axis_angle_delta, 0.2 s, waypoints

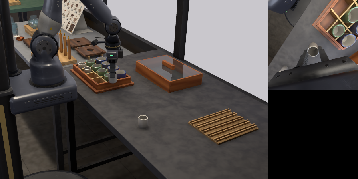R 328 -108 122, 1 -1 -100, 53 85 0, 37. Base. Camera -392 -1458 790, 47 76 -44, 86 -52 3

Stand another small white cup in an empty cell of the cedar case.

position: -0.5 5.5 0.1; rotation: 0.99 -0.06 0.14 0.4; gripper: 2.9
